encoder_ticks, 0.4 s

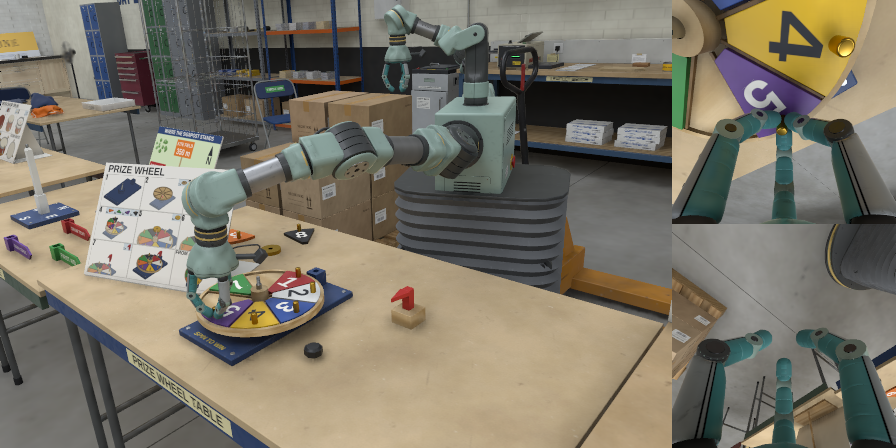R joints 159 61 -134 82 -124 149 53, 384 -487 1130, 0 0 -100, 15 99 0, 30, tips 0 -23 147, 20 12 147, -20 12 147. L joints -48 114 7 40 -67 87 82, 391 750 873, 10 0 -100, -87 49 -9, 6, tips 0 9 145, 11 -6 146, -10 -5 146. Torso joints 245. Base. Camera -231 1548 1404, 38 -86 -35, -92 -38 -6
3856,2740,523,2984,632,3742,2645,30,0,-23,147,20,12,147,-20,12,147,1500,3350,2131,2508,1289,3036,2976,6,0,9,145,11,-6,146,-10,-5,146,245,0,0,2048

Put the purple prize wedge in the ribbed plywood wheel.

3856,2740,523,2984,632,3742,2645,31,0,-23,147,20,11,147,-20,11,147,1507,3350,2127,2511,1286,3037,2977,7,0,11,146,12,-7,146,-12,-6,146,245,0,0,2048
